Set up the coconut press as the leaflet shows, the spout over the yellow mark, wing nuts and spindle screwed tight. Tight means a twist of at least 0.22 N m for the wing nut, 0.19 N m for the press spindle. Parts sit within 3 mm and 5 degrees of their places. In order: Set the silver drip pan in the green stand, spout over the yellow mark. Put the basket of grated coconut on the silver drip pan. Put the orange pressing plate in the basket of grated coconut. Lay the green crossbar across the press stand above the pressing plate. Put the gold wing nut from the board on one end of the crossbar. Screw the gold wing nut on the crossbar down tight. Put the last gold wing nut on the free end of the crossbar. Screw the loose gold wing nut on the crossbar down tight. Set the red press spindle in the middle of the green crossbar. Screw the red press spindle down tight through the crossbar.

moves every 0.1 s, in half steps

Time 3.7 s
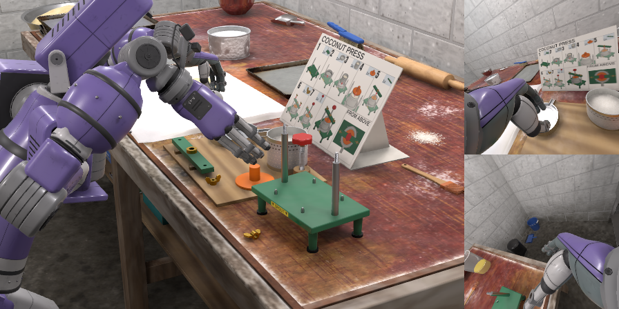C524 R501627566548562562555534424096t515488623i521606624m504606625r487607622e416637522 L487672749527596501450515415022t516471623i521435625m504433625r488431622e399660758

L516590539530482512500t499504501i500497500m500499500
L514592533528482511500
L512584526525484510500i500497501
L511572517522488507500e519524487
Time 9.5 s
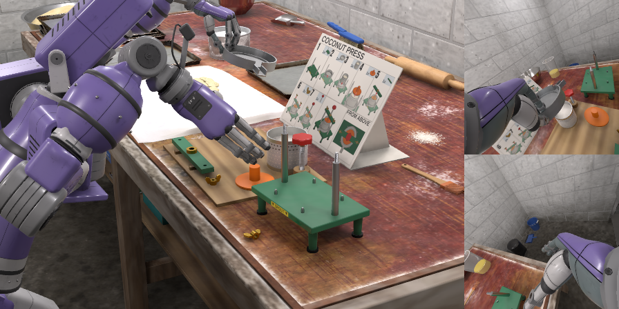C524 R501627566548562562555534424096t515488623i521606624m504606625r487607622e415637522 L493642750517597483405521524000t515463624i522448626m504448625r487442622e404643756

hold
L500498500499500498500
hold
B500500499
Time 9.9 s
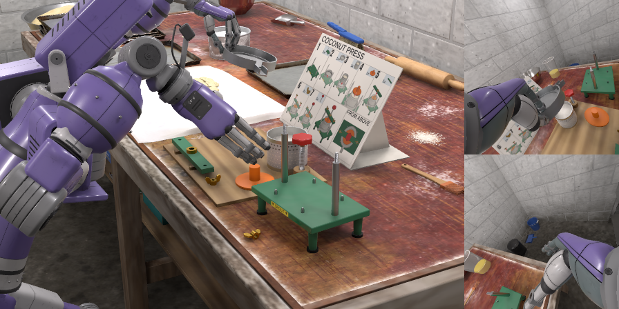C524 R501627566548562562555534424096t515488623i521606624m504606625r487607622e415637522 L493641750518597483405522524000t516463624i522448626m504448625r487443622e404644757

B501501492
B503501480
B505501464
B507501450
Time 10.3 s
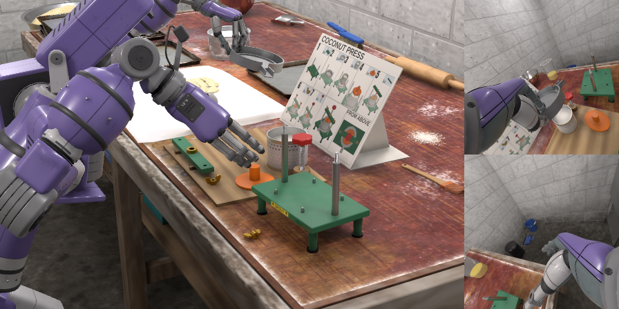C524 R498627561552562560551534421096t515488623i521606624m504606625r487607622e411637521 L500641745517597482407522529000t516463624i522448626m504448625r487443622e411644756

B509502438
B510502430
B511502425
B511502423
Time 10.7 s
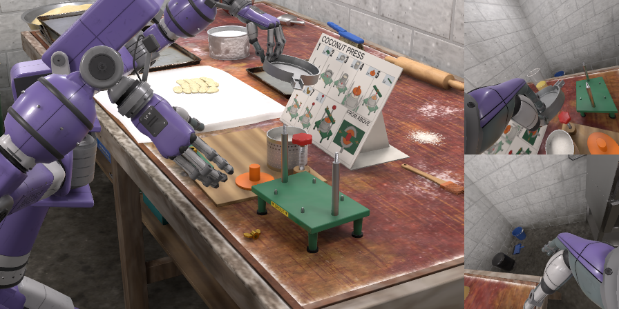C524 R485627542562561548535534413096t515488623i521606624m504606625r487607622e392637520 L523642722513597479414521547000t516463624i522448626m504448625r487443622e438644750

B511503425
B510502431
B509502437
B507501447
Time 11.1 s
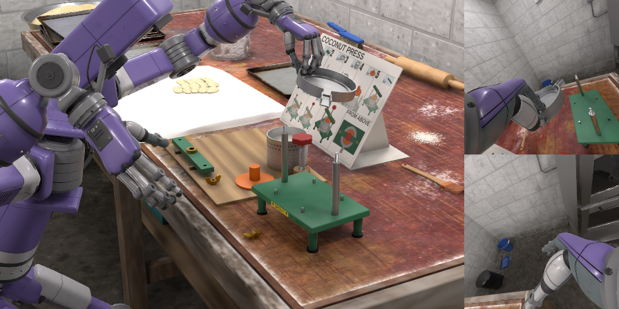C524 R469627525571561535516534407096t515488623i521606624m504606625r487607622e373637522 L542642694508597477425521563000t516463624i522448626m504448625r487443622e464644738

B505501461
B503501477
hold
hold
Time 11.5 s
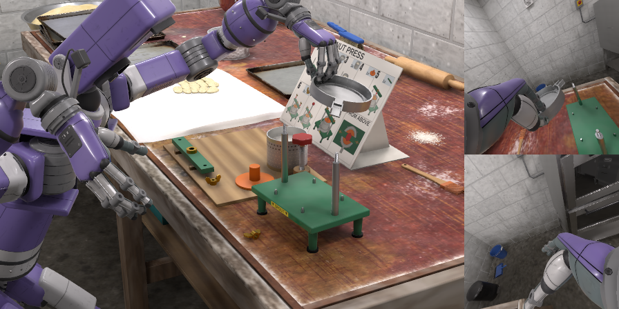C524 R461627519573561529509534406096t515488623i521606624m504606625r487607622e365637525 L547642682506597476431521569000t516463624i522448626m504448625r487443622e474644732

hold
hold
hold
L498498494497504499500
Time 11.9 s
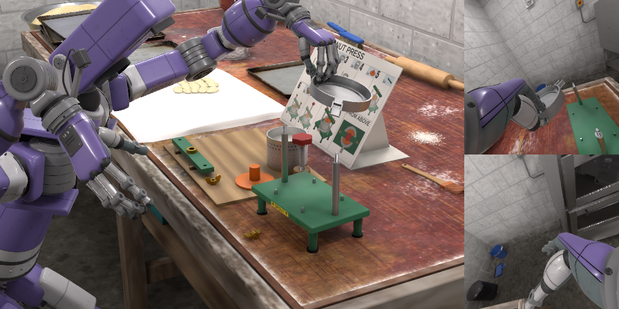C524 R461627519573562529509534406096t515488623i521606624m504606625r487607622e365637524 L547641682507597476431522569000t516463624i522448626m504448625r487443622e473644733

L493498488497510499500
L488500474497518497500
L484502463494526496500
L481510454492536495500
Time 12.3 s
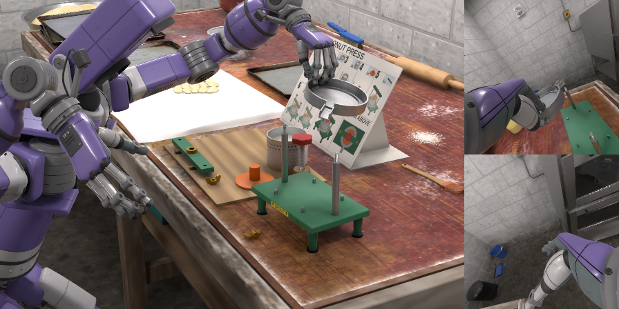C524 R461627519573562529509534406096t515488623i521606624m504606625r487607622e365637524 L544642676505596473442525578000t516463624i522448626m504448625r487443622e475645731

L481518454491540493500
L483532459489542493500
L486544467488544491500
L491556480488544491500
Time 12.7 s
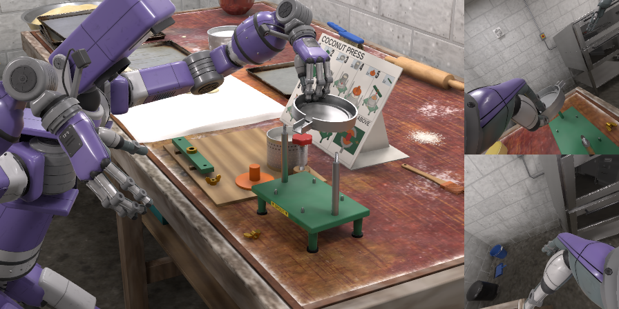C524 R461627519573562529509534406096t515488623i521606624m504606625r487607622e365637524 L541649668501594466469533589000t516463624i522448626m504448625r487443622e478651727

L496562489488542490500
L499566496488540490500
L499568498488538491500
L500572500491532493500e508528480
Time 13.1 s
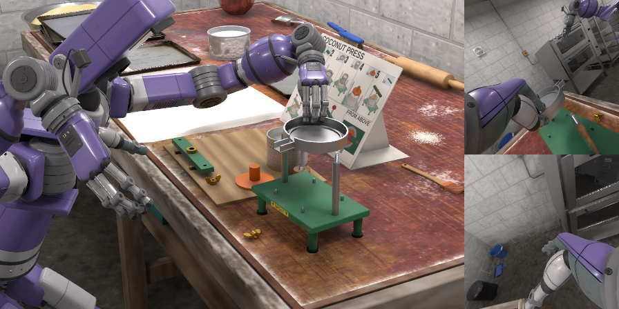C524 R461627519573562529509534406096t515488623i521606624m504606625r487607622e365637524 L541663667496591459497541591000t516463624i522448626m504448625r487443622e480659722

L500578500493524494500e502528489
L501586502494514496500i498514494r501504499
L500590500
L500584500
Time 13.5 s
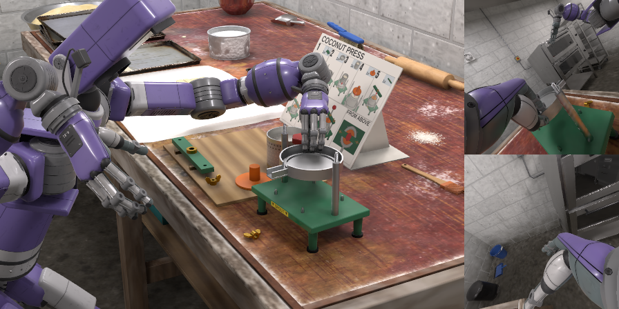C524 R461627519573562529509534406096t515488623i521606624m504606625r487607622e365637524 L541681667495590456506544590000t516463624i522448626m504448625r488443622e480667721

L500574500500500500500
L501552502
L498532501
L498514501
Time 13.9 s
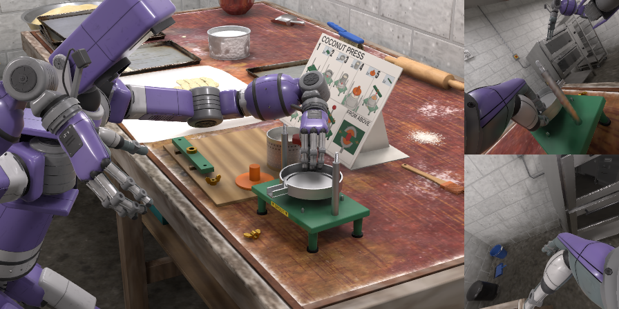C524 R461627519573562529509534406096t515488623i521606624m504606625r487607622e365637524 L540691667494590457506544590000t516463624i522448626m504448625r488443622e478672721

hold
hold
hold
hold
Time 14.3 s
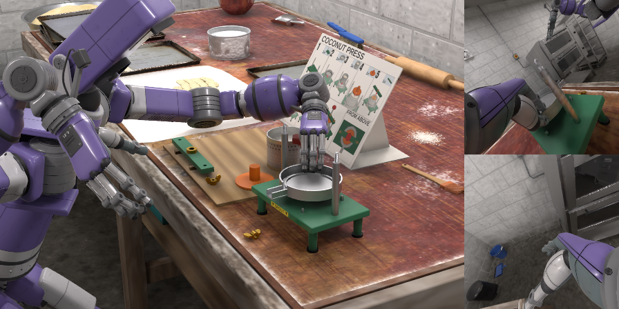C524 R461627519573562529509534406096t515488623i521606624m504606625r487607622e365637524 L541692667495590457506543590000t516463624i522448626m504448625r488443622e478673721

Le501492504
Le501486508
Le500480513
Le500480513
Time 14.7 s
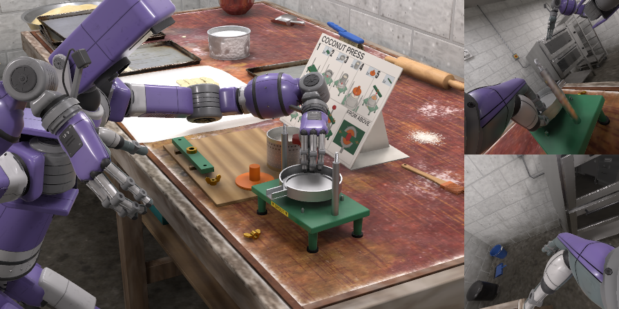C524 R461627519573562529509534406096t515488623i521606624m504606625r487607622e365637524 L541692667495590457506543590000t516463624i522448626m504448625r488443622e478670722

hold
L500498500
hold
hold
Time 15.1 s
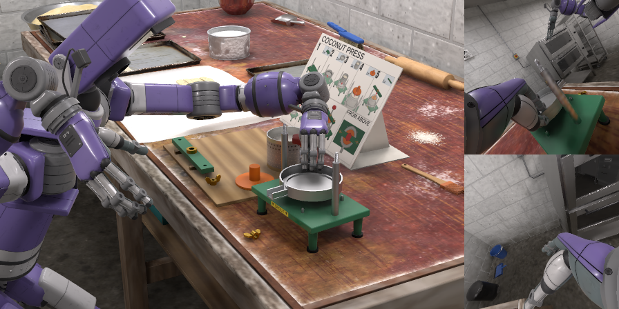C524 R461627519573562529509534406096t515488623i521606624m504606625r487607622e365637524 L541691667495590457506543590000t516463624i522448626m504448625r488443622e478669723

hold
hold
hold
L497502499
L497508499497500499500
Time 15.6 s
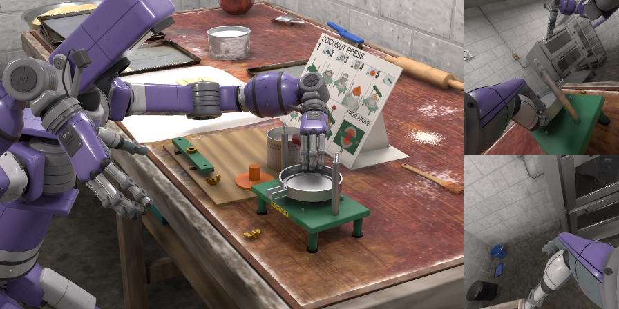C524 R461627519573562529509534406096t515488623i521606624m504606625r487607622e365637524 L540692667495590457506544590000t516463624i522448626m504448625r488443622e478669723

L495514498
L493520498496500500500
L496524500
L498524501t502482493m500503498r500505498
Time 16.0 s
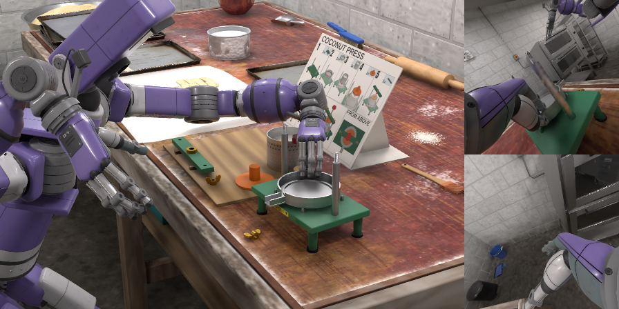C524 R461627519573562529509534406096t515488623i521606624m504606625r487607622e365637524 L540696667495589455507545589000t516463624i522448626m504448625r488443622e477672724

L500516500e501500502
L499512498500500500500t501487496i498511496m500502499r500503499
Lt500495499i499504499m500501500r500501500
Lt500501500i500499500m500499500r500499500
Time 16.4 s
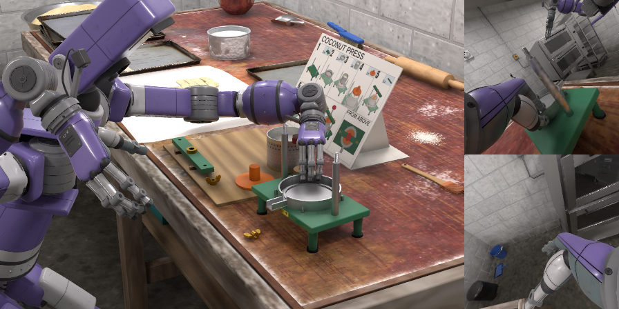C524 R461627519573562529509534406096t515488623i521606624m504606625r487607622e365637524 L539698666495589455507545589002t516464624i522447626m504448625r487444622e476672724

Lt500501500m500499500r500498500
Lt500502500i500499500m500498500r501497500
Lt500502500i500498500m500497500r501497500
Lt500506500i500493499m500493500r500495500
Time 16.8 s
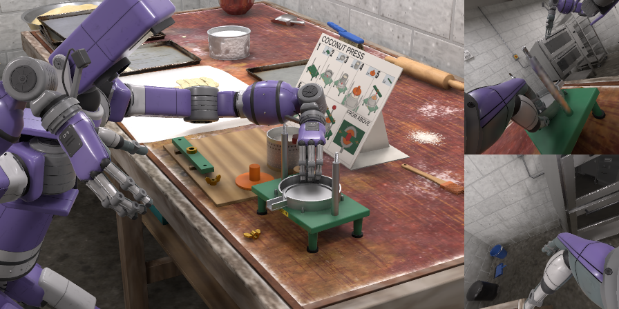C524 R461627519573562529509534406096t515488623i521606624m504606625r487607622e365637524 L539698666495589455507545589006t516465624i522445626m504445625r488440622e476672724

Lt499509500i500489499m500491500r500495500
Lt499510500i499492499
Lt499510500i499497500r500499499
Lt499509501
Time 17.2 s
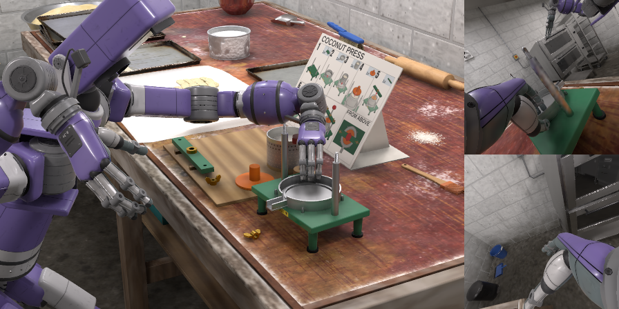C524 R461627519573562529509534406096t515488623i521606624m504606625r487607622e365637524 L539698666495589455507545589019t516470623i521436625m504437625r488436622e476672724

hold
Lt498508502
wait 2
L501498502t498508502
L501490504
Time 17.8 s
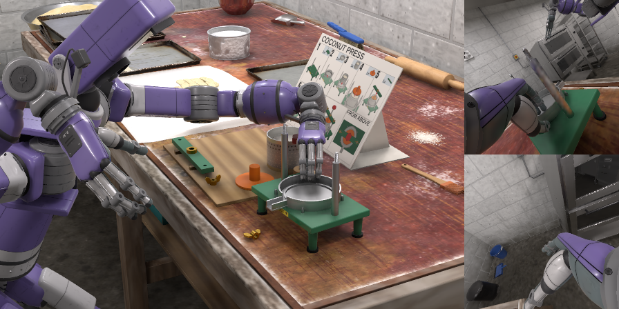C524 R461627519573562529509534406096t515488623i521606624m504606625r487607622e365637524 L539697666495589455507545589022t515474624i521437625m504437625r488436621e476672724

L502474506
L500456506
L502436510t501495499
L501432515t501491499
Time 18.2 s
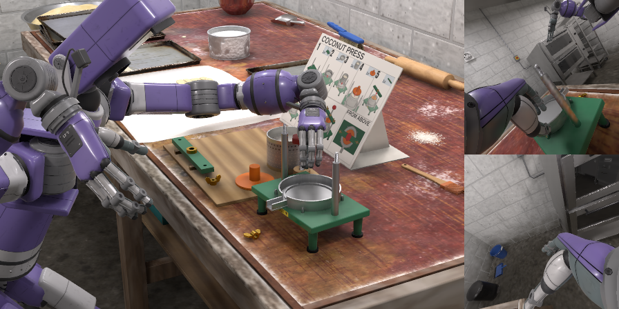C524 R461627519573562529509534406096t515488623i521606624m504606625r487607622e365637524 L540687668495589455507545589025t514476625i521437625m504437625r488436621e477668725

L503442514
L501462508
L500480504
hold
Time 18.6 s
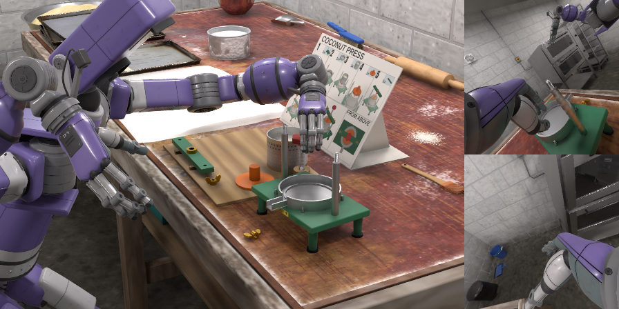C524 R461627519573562529509534406096t515488623i521606624m504606625r487607622e365637524 L540680670495589455507545589019t515470624i521437625m504437625r488436621e478664725

hold
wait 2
R500496500 L502496499
R498488501e488478509 L500486500e504498488
R498474501e482456515 L500472500e503494480
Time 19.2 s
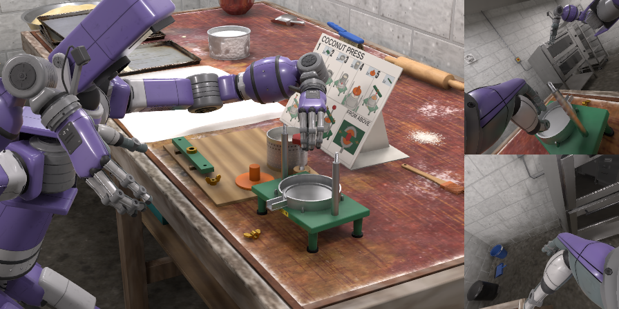C524 R461625519573561529509534406096t515488623i521606624m504606625r487607622e365635525 L540678670495589455507545589018t515470624i521437625m504437625r488436621e478664724

R497460499e480442516 L500458500e504482475
R498450501499500498500e487438511 L500450500e504472475
R500442500e491436510 L500440500e504462477
R500446500e494442507 L499446498502500499500e503462480
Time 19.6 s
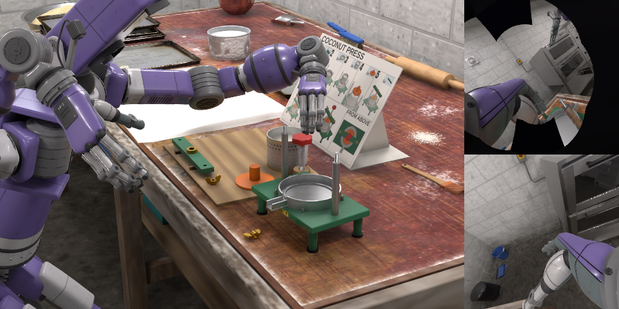C524 R461614520574561529509533406096t515488623i521606624m504606625r487607622e362622528 L540667670495589455507545589018t515470624i521437625m504437625r488436621e479659720

R500452500e495448504 L499452498e502462482
R498460501e492454503 L500460500e501462485
R498460501e492454503 L500458500e501458485
R500458500e494452500 L500456500e499456485
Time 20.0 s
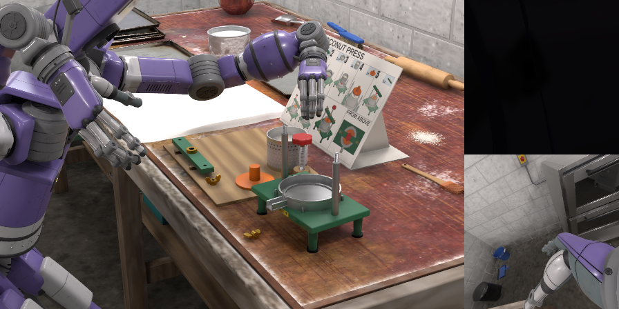C524 R461605520574561529509533406096t515488623i521606624m504606625r487607622e360612528 L540658670495590456507545589018t515470624i521437625m504437625r488436621e479651716

R500456500e494450500 L500454500499500498500e499454485
R500456500e494450500 L500456500e498452484
R500456500e492448501 L500456500e498450482
R500456500e494446500 L500456500e499446479
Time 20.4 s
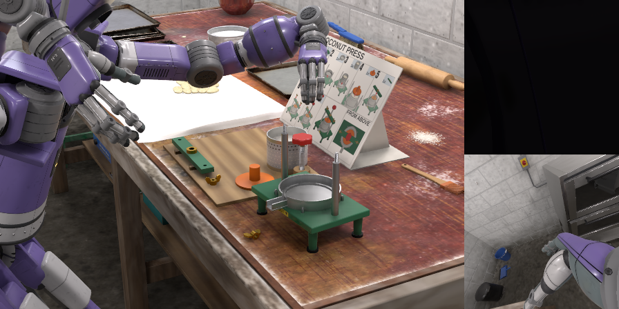C524 R461596520574561529509533406096t515488623i521606624m504606625r487607622e359601528 L540648670496589455507545589018t515470624i521437625m504437625r488436621e479641713

R502456499e491444499 L500460500e498444477
R502464499e491444499 L500468500501500502500e495440476
R504480499501500502500e491456499 L500484500e496454478
R504494499e496474501 L500500500501500502500e498480484
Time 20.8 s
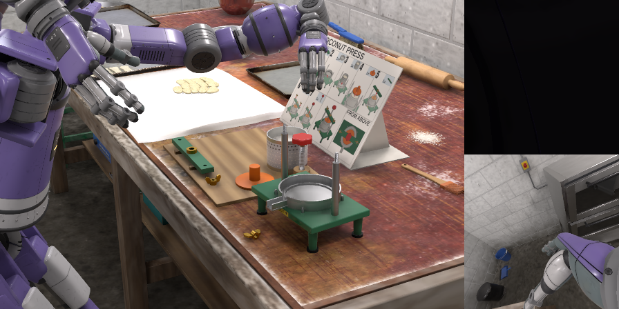C524 R461590519573561529509534406096t515488623i521606624m504606625r487607622e358590528 L540643670495589455507545589018t515470624i521437625m504437625r488436621e478630708

R503502501 Le502498493
hold
hold
L500496500
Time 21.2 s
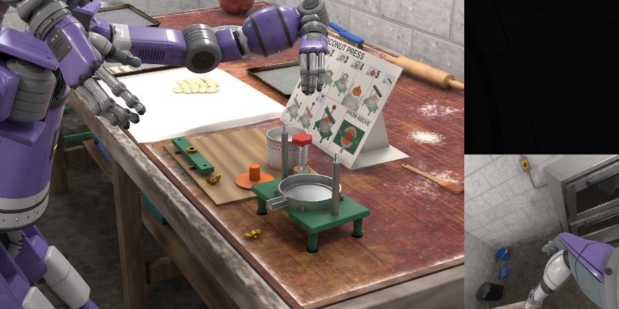C524 R461590520573562529509534406096t515488623i521606624m504606625r487607622e357589528 L540644670495589456507545589018t515470624i521437625m504437625r488436621e478630707

hold
Lt500507502i500489501m500496501r500499500
R500498500 Lt499529501i500467498m499478501r499487502
Lt499548494i500452492m499454495r499470501
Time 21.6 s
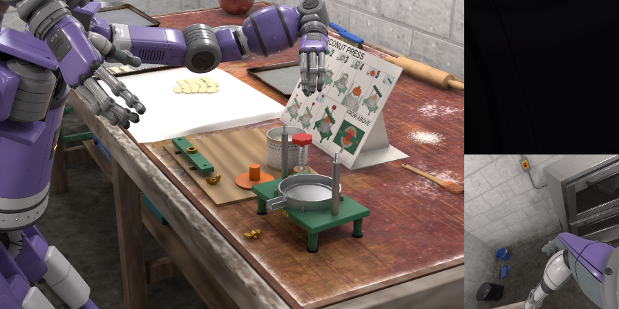C524 R461590519573561529509534406096t515488623i521606624m504606625r487607622e357589528 L540644670495589456507545589055t514488627i521414626m504422627r487428623e478630707

Lt500554482i500452484m500444485r499446489
Lt500538481m501461485r501451484
Lt499519486i500482488
Lt501506494i500492494m500491493r501488492
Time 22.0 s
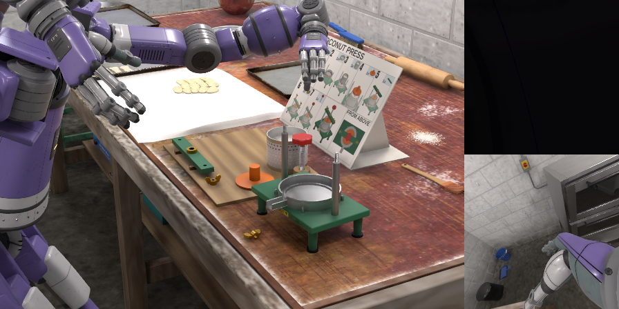C524 R461590519573561529509534406096t515488623i521606624m504606625r487607622e357589528 L540644670495589456507545589096t514535607i521372609m504374611r488374608e478630707

Lm500495496r500494495
L501500502t501497503i500503503m500503503r500502502
L498502507t500496504i500505504m500504504
L498506518t500496504i500505504m500505504r500504504
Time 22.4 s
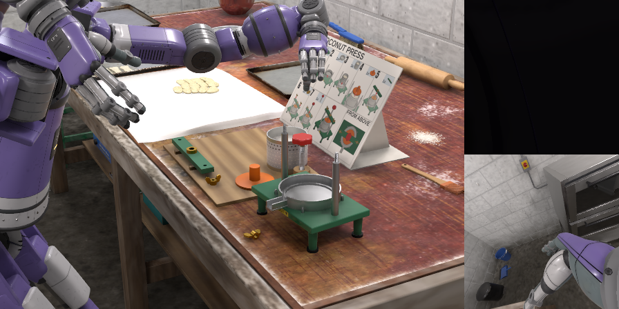C524 R461590519573561529509534406096t515488623i521606624m504606625r487607622e357589528 L540644671495589456507545589096t515533610i521374610m504374612r488375609e478630708

L497514537501498502500t500496504i500505504m500504503r500503503
L495520555503494503500
L492526571509486507500t500498501i500499500m500499500
L492530582516478509500t500496502i500502501m500502501
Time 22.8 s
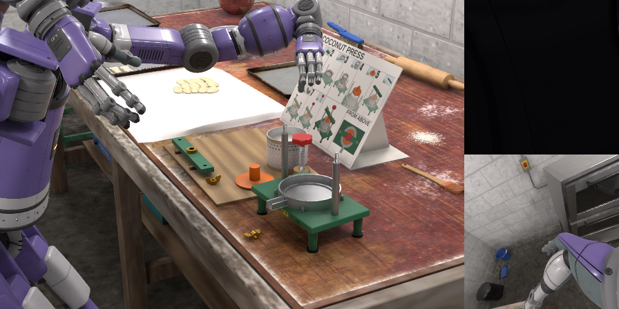C524 R461590520573561529509534406096t515488623i521606624m504606625r487607622e357589528 L539649683495591459499541591096t515529613i521377613m504377614r488377611e476631713

L491534584521468511500t500500499i500501501m500500501
L491538584526460514500t500499501i500503502m500502501
L491538580526456514500t500493504i500506503m500503501
L492540577526454512500t500501500i500499500m500500499
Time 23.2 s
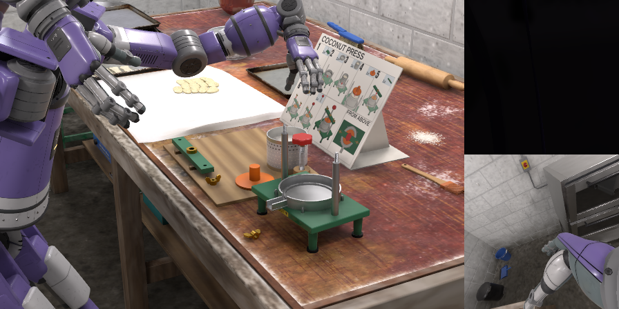C524 R461590520573561529509534406096t515488623i521606624m504606625r487607622e357589528 L537657701495597475470523592096t515525616i521382616m504380616r488377611e468637724

L492548576527454509500t500502499i500499500m500500499
L491552574526454507500i500497498m500498499
L491556569525454506500m500499500
L492562565527456503500
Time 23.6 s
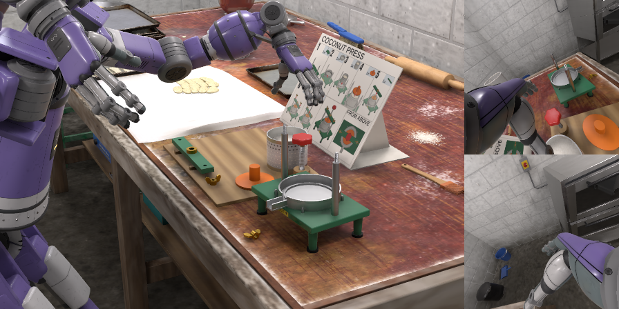C524 R461590520573561529509534406096t515488623i521606624m504606625r487607622e357589528 L535668716496600492440504580096t515528614i521379614m504378615r488377611e458644733

L494568558523462500500
L496574553519468499500
L496570542511480500500
L497562533506490500500e478514510
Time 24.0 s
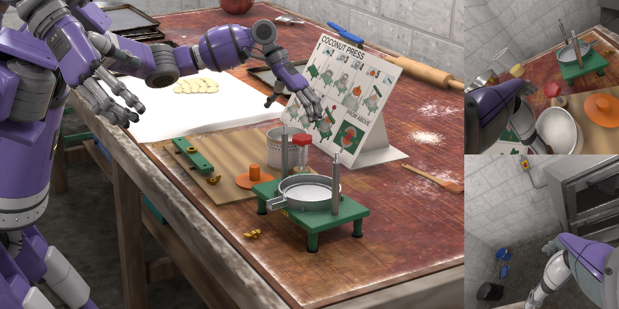C524 R461590520573561529509534406096t515488623i521606624m504606625r487607622e357589528 L534682727496600502425495566096t515528614i521379614m504378615r488377611e449649738

L498544522504496499500
L498528511
L500512504
hold
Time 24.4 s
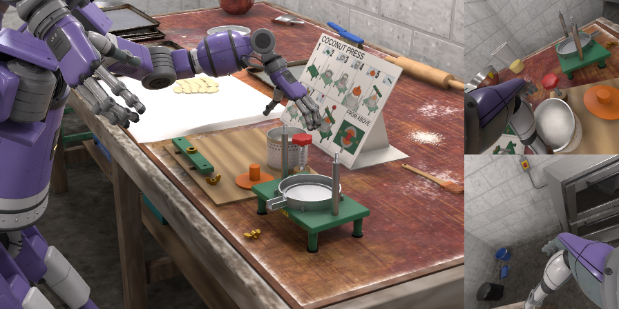C524 R461590520573561529509534406096t515488623i521606624m504606625r487607622e358589528 L534688729496600503424495565096t515528614i521379614m504378615r488377611e448651739

hold
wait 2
L500508500
L498518501
L497534499
